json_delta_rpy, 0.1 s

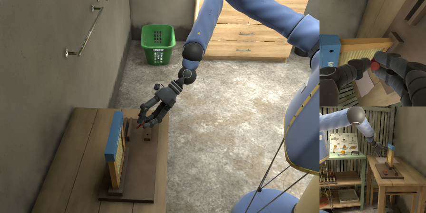R 751 192 203, 52 63 -58, -35 -46 -82, 5, tips 0 -14 176, 15 12 178, -15 14 178. Base. Camera 418 982 1023, 24 -72 -65, -95 -32 0

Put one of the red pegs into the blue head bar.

{"arm": {"position": {"x": -1.0, "y": 6.2, "z": 8.2}, "rotation": {"roll": 3.3, "pitch": -3.2, "yaw": -4.4}, "grip": 0.00}}
